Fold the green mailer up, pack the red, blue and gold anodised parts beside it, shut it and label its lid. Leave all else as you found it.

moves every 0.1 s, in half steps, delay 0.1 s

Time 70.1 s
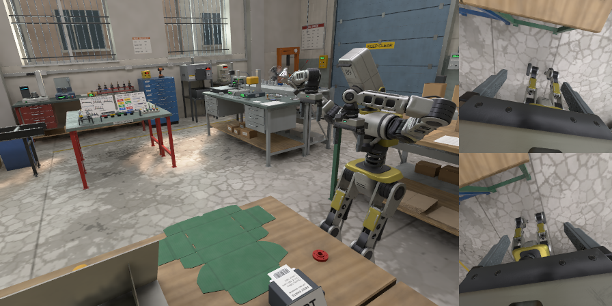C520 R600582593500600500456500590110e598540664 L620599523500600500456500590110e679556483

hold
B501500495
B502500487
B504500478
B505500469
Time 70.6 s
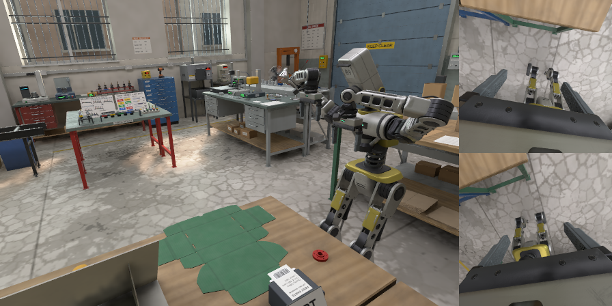C520 R599582596500600500459500591110e600540667 L617598525500600500459500591110e674556483

L498500500 B506500460
R500500502 B508500452
B509499444
L499500502 B510499438
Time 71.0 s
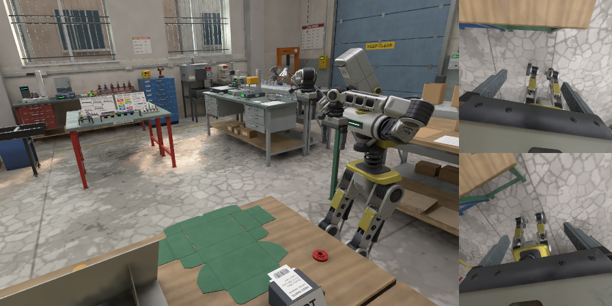C520 R597582605500600500470500595110e605540674 L606598533500600500470500595110e660556483

B511499432
B512499427
B512499423
R499500502 B513499421
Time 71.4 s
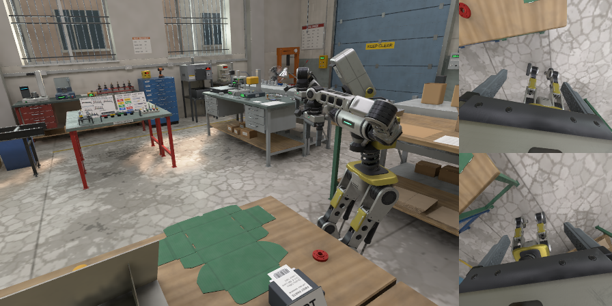C520 R595582622500600500491500600110e617540687 L589598550500600500491500600110e633556489

B513499419
B513499418
B513499418
B513499420
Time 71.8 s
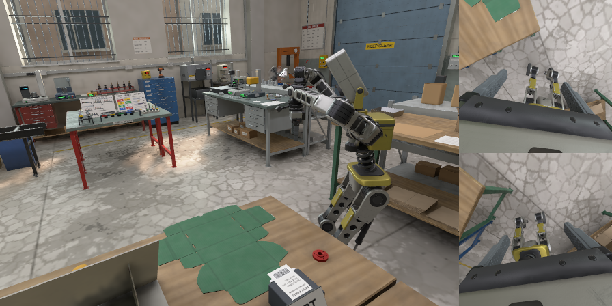C520 R598582644500600500518500598110e639540702 L573598576500600500518500598110e595556508

B512499422
B512499425
B511500430
B510500436
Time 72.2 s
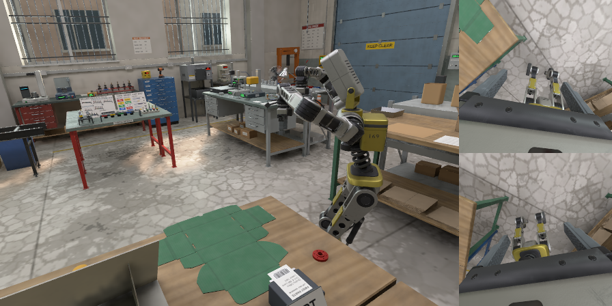C520 R605582661500600500540500592110e658540708 L565598600500600500540500592110e572556529

B509500442
B509499449
B507499456
R500500498 B506500465
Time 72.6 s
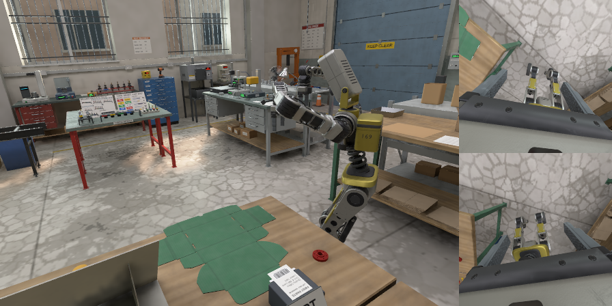C520 R612582671500600500554500584110e672540710 L563598618500600500554500584110e559556547

L500500498 B504500474
L499500496 B503500483
R498500499 B501500492
B504500498
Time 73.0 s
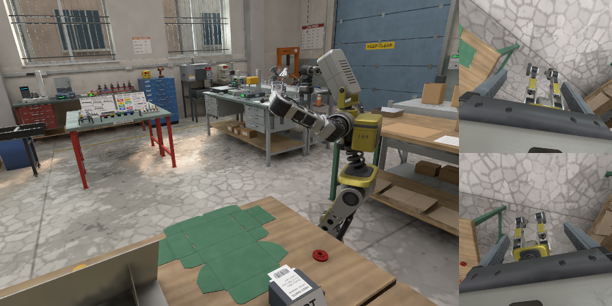C520 R615582674500600500558500581110e677540710 L563598624500600500558500581110e555556553

B513500500
L498500500 B524500500
B535500500
B544500500
